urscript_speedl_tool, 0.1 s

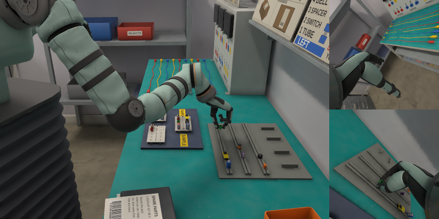R 177 458 856, 0 100 0, 100 0 -6, 1, tips 13 30 104, 14 50 105, 6 37 59. L -355 255 1280, 0 100 0, -39 0 -92, 81, tips 13 10 103, 18 -89 104, 3 -89 105. Base. Camera 511, -1 42 91, 100 2 0

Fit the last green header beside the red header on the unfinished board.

speedl(in_tool([0.006, -0.057, -0.047, -0.03, 0.02, -0.77]), a=5) # right
rq_move(253) # right
set_thumb([0.000, 0.000, 0.000]) # right
set_index([0.000, 0.000, 0.000]) # right
set_middle([0.000, 0.000, 0.000]) # right
speedl(in_tool([0.000, 0.000, 0.000, 0.00, 0.00, 0.00]), a=5) # left
rq_move(0) # left
set_thumb([0.000, 0.000, 0.000]) # left
set_index([0.000, 0.000, 0.000]) # left
set_middle([0.000, 0.000, 0.000]) # left
set_base([0.000, 0.000, 0.00])
